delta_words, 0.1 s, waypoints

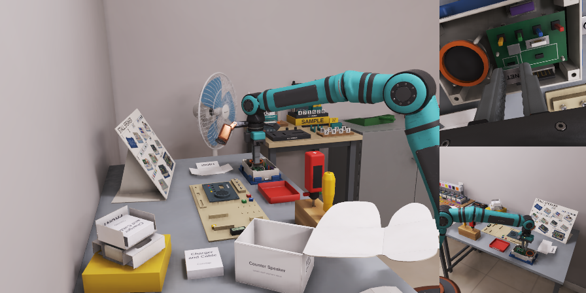R 128 444 1444, 0 100 -1, 19 -1 -98, 17. Camera 515, -1 26 97, 100 4 0

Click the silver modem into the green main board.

R away 1 tipaway 0 close 17
